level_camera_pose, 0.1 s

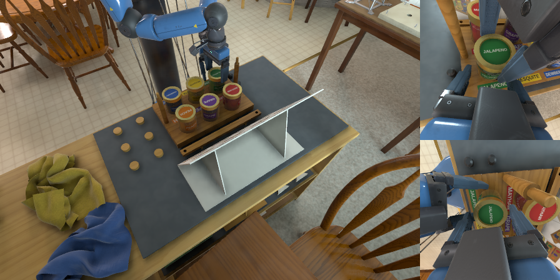R 4 602 711, 0 100 0, 62 0 -78, 84. L -1 648 745, 17 62 -77, -98 1 -21, 81. Base. Camera 723, -3 84 55, 100 4 0
R501650428500600500562500422084 L500662436517562423402501479081 B500500500

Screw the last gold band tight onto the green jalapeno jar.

R501650428500600500562500421044
